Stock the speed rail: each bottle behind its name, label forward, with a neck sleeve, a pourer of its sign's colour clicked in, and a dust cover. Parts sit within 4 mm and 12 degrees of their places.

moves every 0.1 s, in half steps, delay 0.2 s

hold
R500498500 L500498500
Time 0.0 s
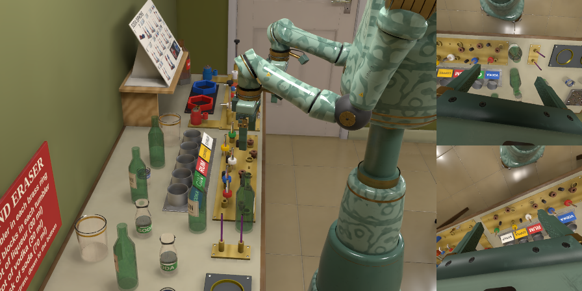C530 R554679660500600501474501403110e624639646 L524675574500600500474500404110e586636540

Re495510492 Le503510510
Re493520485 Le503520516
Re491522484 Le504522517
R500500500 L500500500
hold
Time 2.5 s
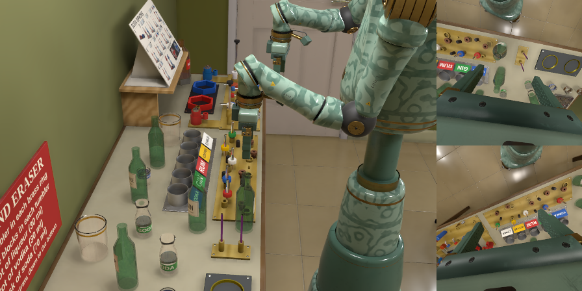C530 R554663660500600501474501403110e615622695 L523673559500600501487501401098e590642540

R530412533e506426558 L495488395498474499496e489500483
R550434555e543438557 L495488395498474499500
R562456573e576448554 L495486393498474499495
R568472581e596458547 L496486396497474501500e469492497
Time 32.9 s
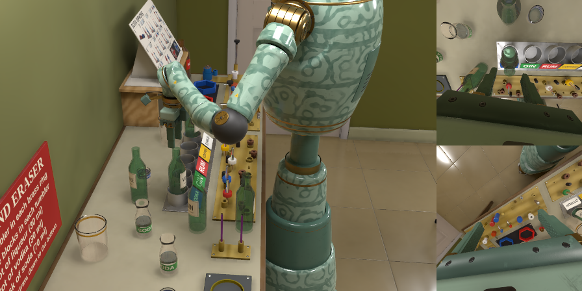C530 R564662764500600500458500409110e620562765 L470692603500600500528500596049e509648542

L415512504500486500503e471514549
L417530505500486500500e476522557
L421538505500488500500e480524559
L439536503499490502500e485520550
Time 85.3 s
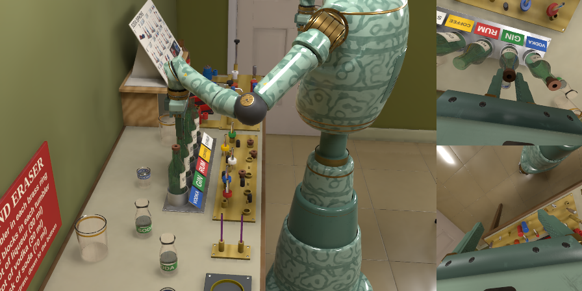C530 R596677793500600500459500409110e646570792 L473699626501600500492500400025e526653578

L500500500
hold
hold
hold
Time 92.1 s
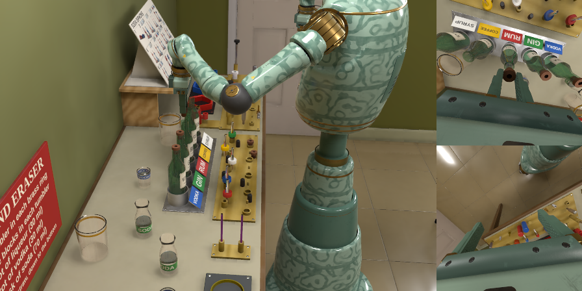C530 R596678793500600500459500409110e646570792 L475690650501600499492500400025e517653594

hold
L500512500
L500524500
L500528500
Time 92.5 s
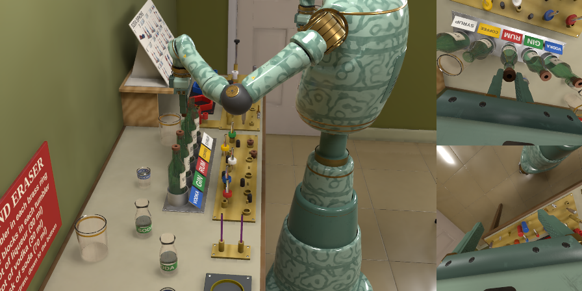C530 R596677793500600500459500409110e646570792 L475690650500600500492500400025e517653594

L500528500
L500528500
L502526501
L503516499
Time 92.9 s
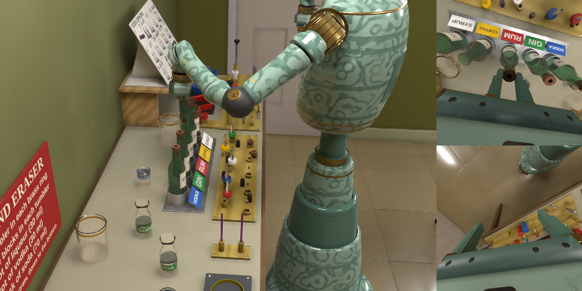C530 R596677793500600500459500409110e646571792 L475695650500600500492500400025e519657595

hold
hold
hold
L500500500
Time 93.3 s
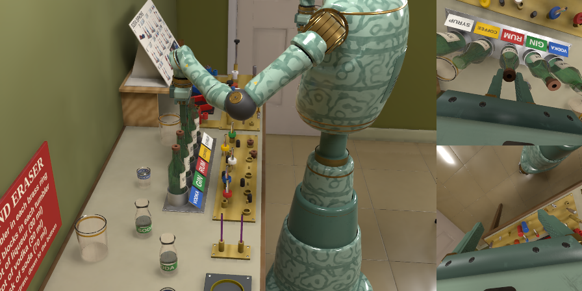C530 R596677793500600500459500409110e646570792 L475699650500600500492500400025e520658595

hold
hold
hold
L501500498500500500517
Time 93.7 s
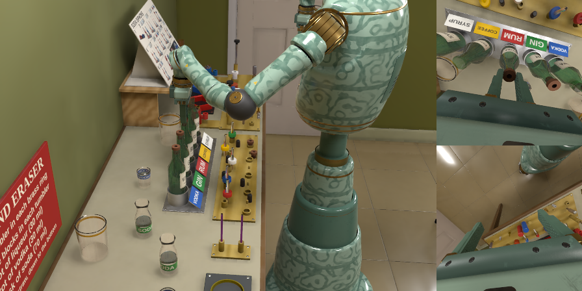C530 R596677793500600500459500409110e646571792 L475699650500600500492500400025e520658595

hold
hold
hold
hold
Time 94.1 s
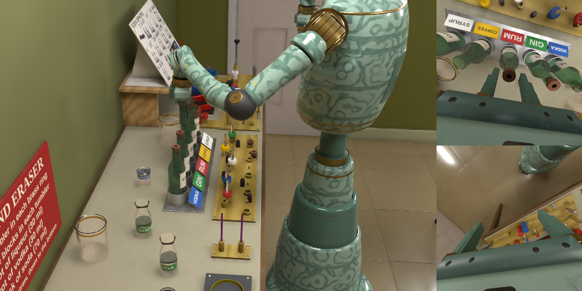C530 R596677793500600500459500409110e646571792 L475699650500600500492500400042e520658595

hold
L528496500500504500500
L558494498502508501500
L580504504502510501500
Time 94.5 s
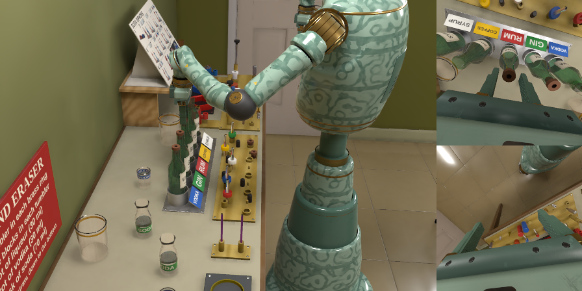C530 R596677793500600500459500409110e646570792 L475699650500600500492500400042e520658595

L592516511501512498500e526516476
L591530519499514497500e530528490
L588544527501514498500
L582552531500512500500
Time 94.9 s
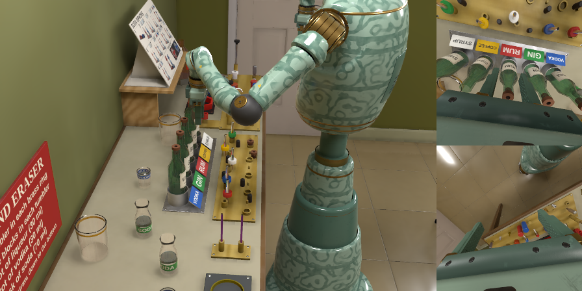C530 R596677793500600500459500409110e646570792 L491700651500600501485500401042e525660588

L579556534500512500500
L576556535501512498500
L575556533501512498500
L575556533500512500500e549542523
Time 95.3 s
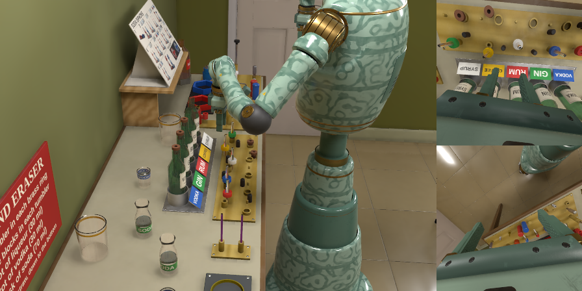C530 R596677793500600500459500409110e646571792 L509712658500600500475500403042e532668590

L575558533500512500500
L573560532500512500500
L570560531500512500500
L553554524500512500500
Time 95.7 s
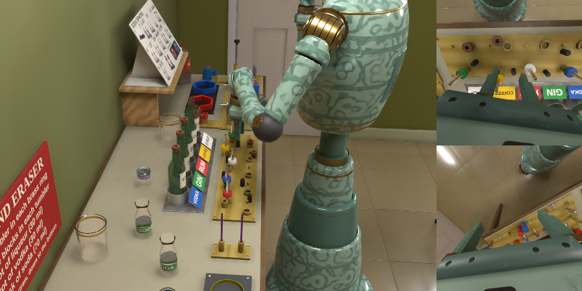C530 R596677793500600500459500409110e646570793 L526724665501600500466500406042e542677595

L535544515502508501500
L517524506502504501500
hold
hold
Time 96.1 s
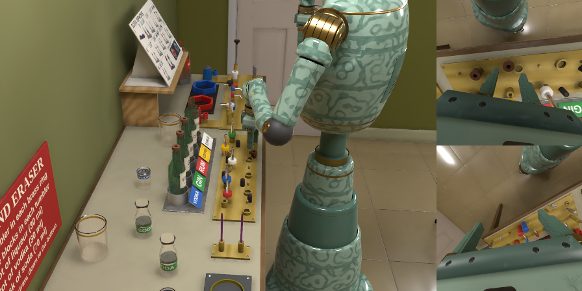C530 R596677793500600500459500409110e646570793 L537736670500600500459500409042e549682599

hold
L500514500
L501528498
L501530496498498499500
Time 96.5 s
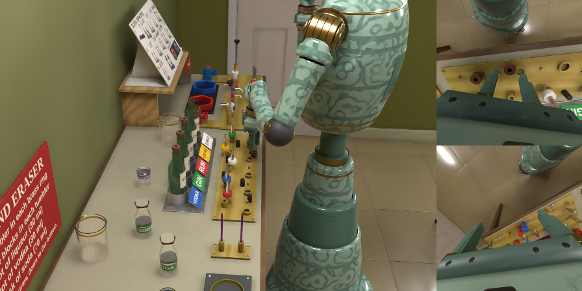C530 R596677793500600500459500409110e646570793 L538737671500600500458501409042e550682599

L501524498
L500512500
hold
hold
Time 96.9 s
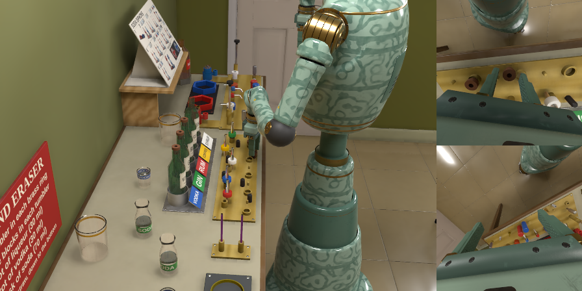C530 R596677793500600500459500409110e646570793 L538743670501600500459500409042e551683599

L500500500500500500480
hold
hold
hold
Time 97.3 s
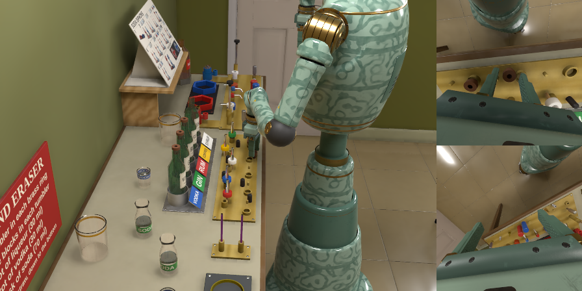C530 R596677793500600500459500409110e646570793 L538744670501600500459500409033e551683600

hold
L501500498502500501495
hold
hold
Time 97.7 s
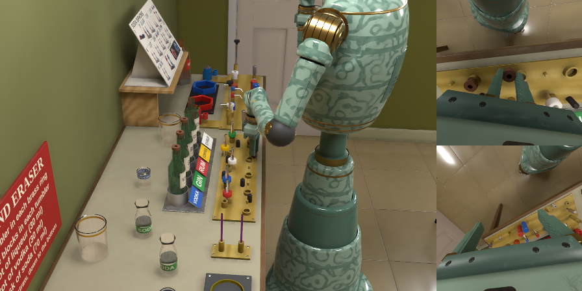C530 R596677793500600500459500409110e646570793 L538744670501600500459500409025e551683600

hold
L500466500498496499500
L496434500498494499500
L478414500500490500500
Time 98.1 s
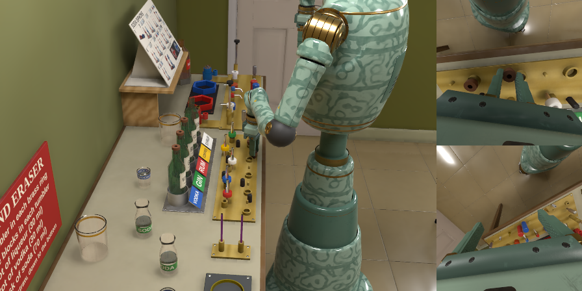C530 R596677793500600500459500409110e646570793 L538744670500600500459501409025e551683599

L459408502500488500500
L439412503500486500500
L424420503500486500500
L415426504500488500500
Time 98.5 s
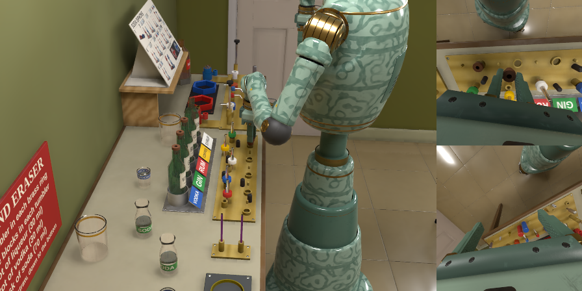C530 R596677793500600500459500409110e646570793 L535729670501600500464501407025e546681600

L414432506498488499500
L412434505500488500500
L411436503500488500500
L411438503500488500500
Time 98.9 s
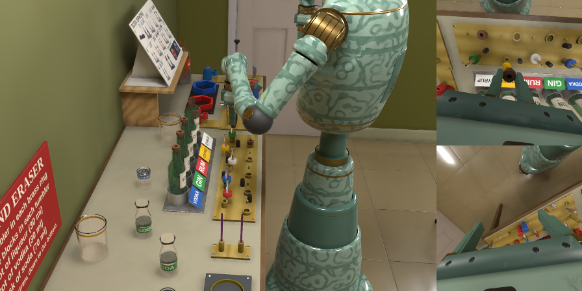C530 R596677793500600500459500409110e646570793 L516710671501600500475500403025e532673603

L411442505500488500500
L406448505502488501500
L406456505502488501500
L417472505499490502500
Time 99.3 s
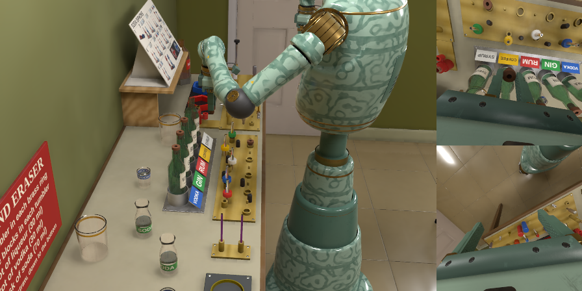C530 R596677793500600500459500409110e646570793 L499698672501600500483500402025e519661607

L437488504499492502500
L465498502
hold
hold
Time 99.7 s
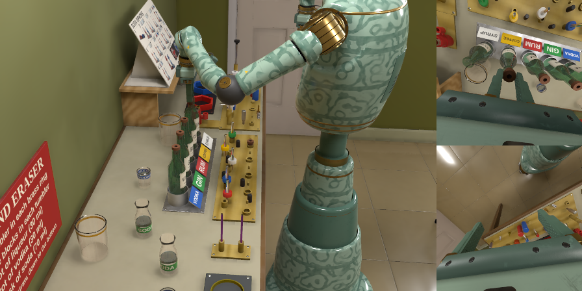C530 R596677793500600500459500409110e646570793 L478690673502600500492500400025e513654613

hold
hold
hold
hold
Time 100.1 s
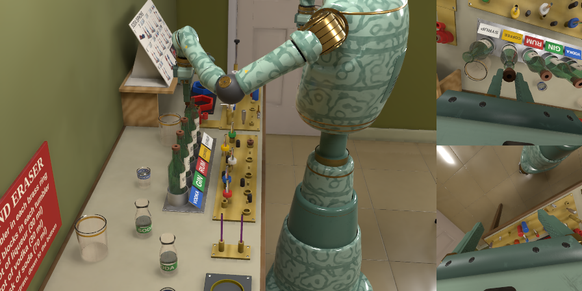C530 R596677793500600500459500409110e646570793 L477690673501600500492500400025e513654614

hold
L500500500
hold
hold
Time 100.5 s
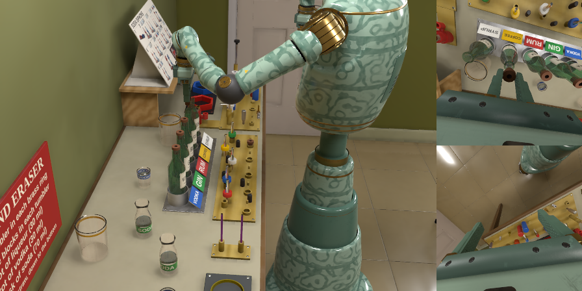C530 R596677793500600500459500409110e646570793 L477691673501600500492500400025e513654614

L504510500
L506522500
L504528500
L502528501
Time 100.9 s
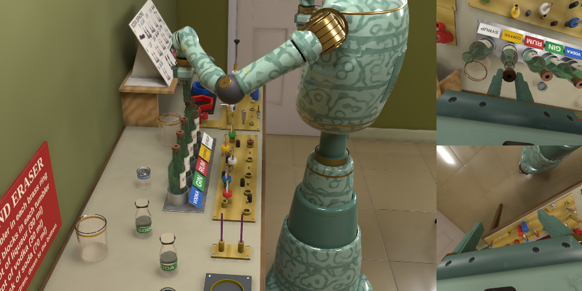C530 R596677793500600500459500409110e646570793 L477691674501600500492500400025e513655614

L502528501e514522508
L501524498
L501514498
hold
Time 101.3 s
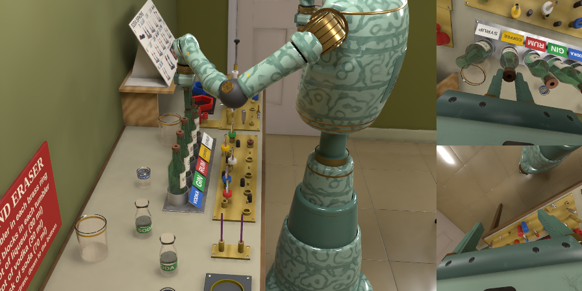C530 R596677793500600500459500409110e646570792 L477697674501600500492500400025e516659615

hold
hold
L500500500
hold
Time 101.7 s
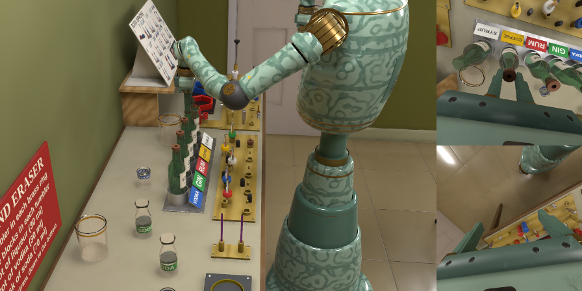C530 R596677793500600500459500409110e646570792 L477699674501600500492500400025e517660615

hold
hold
hold
hold
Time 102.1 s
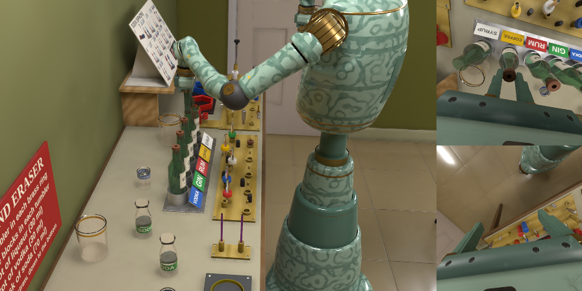C530 R596677793500600500459500409110e646571792 L477699674501600500492500400025e517660615

hold
hold
L500500500500500500516
hold
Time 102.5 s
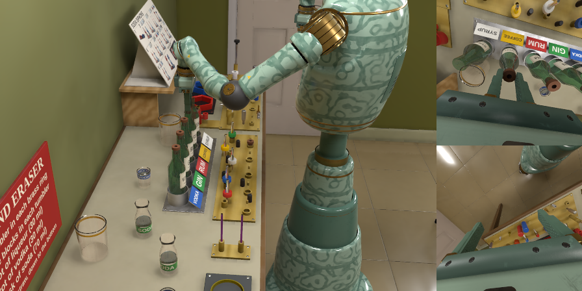C530 R596677793500600500459500409110e646570792 L477699674501600500492500400025e517660615

hold
hold
hold
hold
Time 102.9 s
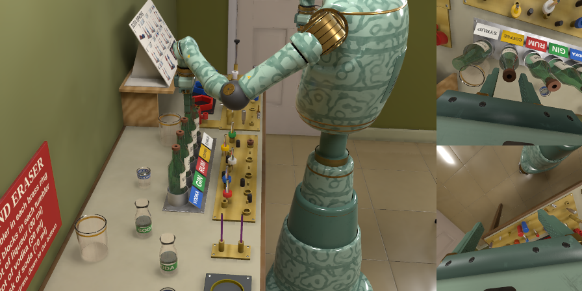C530 R596677793500600500459500409110e646570792 L477699674501600500492500400041e517660615

L533496497
L566496499
L588508503
L598526513e525526484
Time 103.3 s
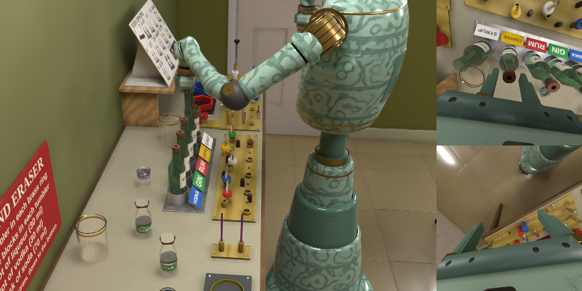C530 R596677793500600500459500409110e646570792 L478699674501600500492500400041e517660614

L597544521e535538498
L589554529e539544510
L584562532
L584566534500500500500
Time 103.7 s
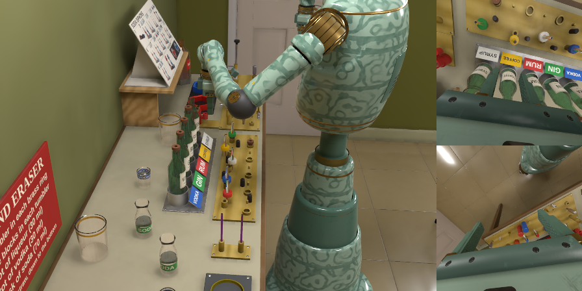C530 R596677793500600500459500409110e646570793 L500704676500600500492500400041e523666609

L580566532
L582568533
L579570534500500500500
L573568532
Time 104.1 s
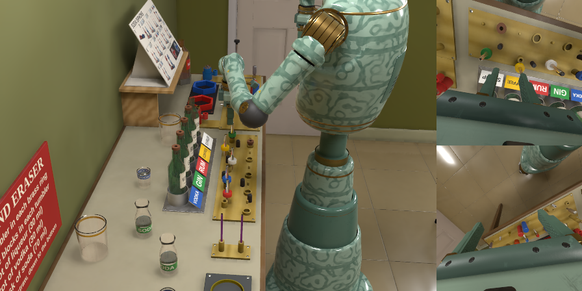C530 R596677793500600500459500409110e646570792 L518719684501600500492500400041e532675614

L557562524
L537550514
L519528505
hold
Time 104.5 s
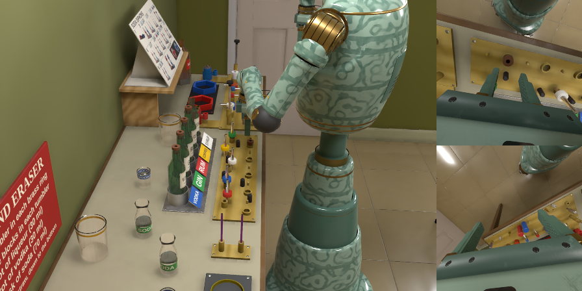C530 R596677793500600500459500409110e646570792 L534734690501600500492500400041e543682619

hold
hold
hold
hold
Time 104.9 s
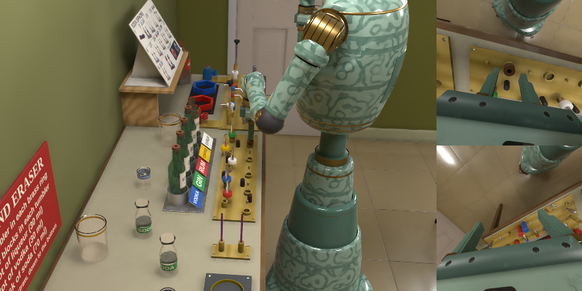C530 R596677793500600500459500409110e646570792 L536737691501600500492500400041e545683619

hold
hold
L500498500
hold
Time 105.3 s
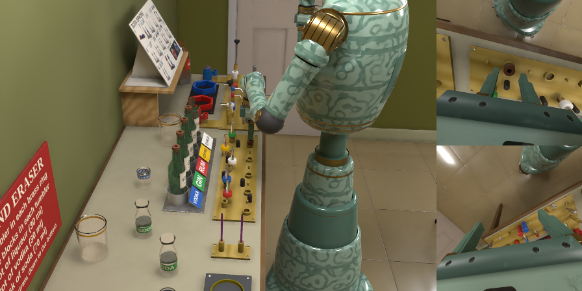C530 R596677793500600500459500409110e646571792 L536737691501600500492500400041e545683619

hold
hold
L498514499
L498528499
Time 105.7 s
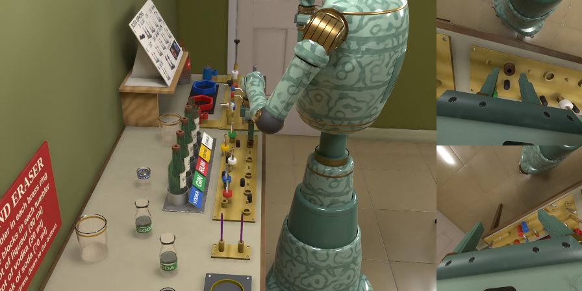C530 R596677793500600500459500409110e646571792 L536737691500600500492500400041e544683619

L501532498
L503524499
L503514499
hold
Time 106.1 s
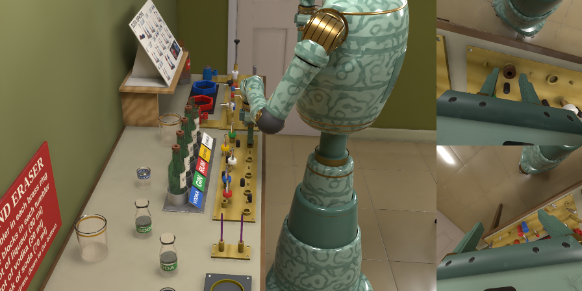C530 R596677793500600500459500409110e646571792 L536742691500600500492500400041e545683619

hold
L500498500500500500480
hold
hold
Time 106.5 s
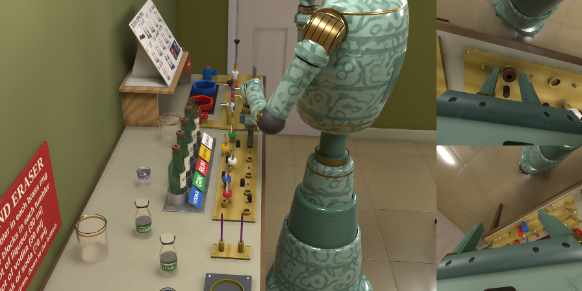C530 R596677793500600500459500409110e646570792 L536744691500600500492500400041e546683619

hold
hold
L501500498500500500495
hold
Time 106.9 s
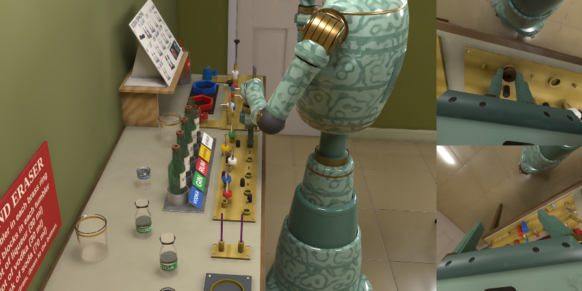C530 R596677793500600500459500409110e646571792 L536744691500600500492500400025e546683620

hold
L500500500
hold
L500484500
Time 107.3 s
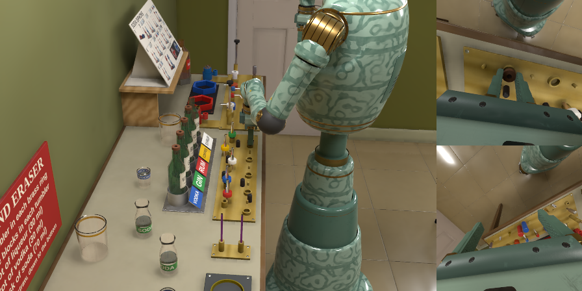C530 R596677793500600500459500409110e646571792 L536744691500600500492500400025e546683619

L500454500
L489428500
L473412503
L455410506
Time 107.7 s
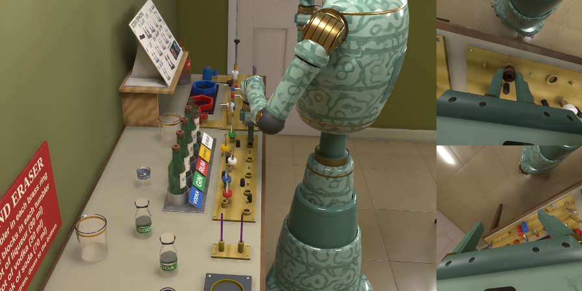C530 R596677793500600500459500409110e646571792 L536741691500600500492500400025e545683619

L438418506
L426422509
L422428509
L417430509
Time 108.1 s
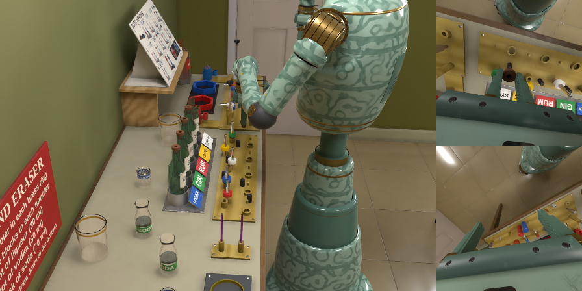C530 R596677793500600500459500409110e646571792 L527720692500600500492500400025e537679622

L417434509
L418436508
L417438509e449440517
L413442510e457442522
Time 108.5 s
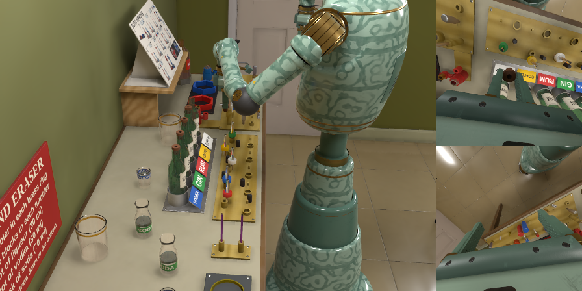C530 R596677793500600500459500409110e646571792 L509705694501600500492500400025e525668626

L409450509e472452530
L415462509e481464533
L431482506e491476531
L454494504
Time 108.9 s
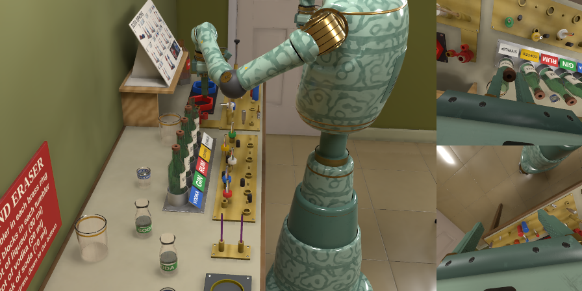C530 R596677793500600500459500409110e646570792 L492694696501600500492500400025e515656632

L480500501
hold
hold
hold
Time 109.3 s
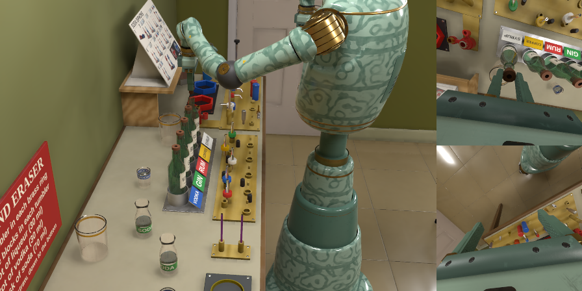C530 R596677793500600500459500409110e646570792 L479690697501600500492500400025e514652636

hold
L500512500
L502524501
L502528501
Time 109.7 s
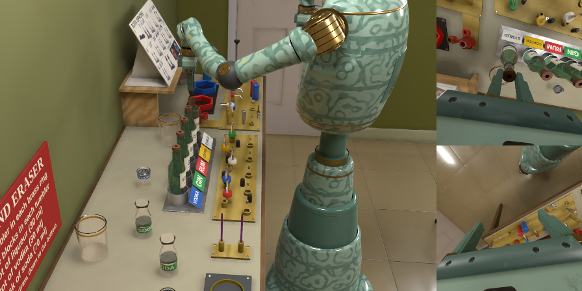C530 R596677793500600500459500409110e646570792 L479690697500600500492500400025e514652636

L501528498
L501528498
L502524501
L502514501
